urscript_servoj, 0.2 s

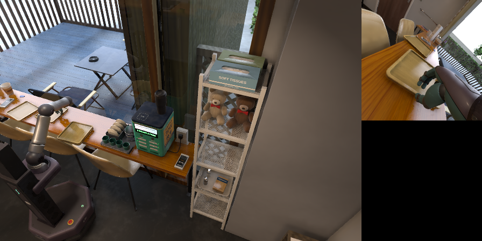R joints -2 44 19 75 42 56 -98, 578 283 39, 0 20 -98, 1 98 20, 18, tips 15 31 124, 24 64 125, 6 63 125, -10 40 66, -22 39 59. Torso joints 470. Base. Camera -531 -1359 1474, 68 26 -68, 36 -93 0
servoj([-0.0294, 0.7665, 0.3394, 1.3158, 0.7300, 0.9740, -1.7039])
rq_move(207)
set_thumb([0.015, 0.031, 0.124])
set_index([0.024, 0.064, 0.125])
set_middle([0.006, 0.063, 0.125])
set_ring([-0.010, 0.040, 0.066])
set_little([-0.022, 0.039, 0.059])
set_torso([0.470])
set_base([0.000, 0.000, 0.0000])

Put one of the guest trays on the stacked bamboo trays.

servoj([-0.0238, 0.7938, 0.3474, 1.3395, 0.7387, 0.9320, -1.7393])
rq_move(206)
set_thumb([0.015, 0.030, 0.124])
set_index([0.023, 0.064, 0.125])
set_middle([0.006, 0.064, 0.125])
set_ring([-0.010, 0.041, 0.065])
set_little([-0.021, 0.039, 0.060])
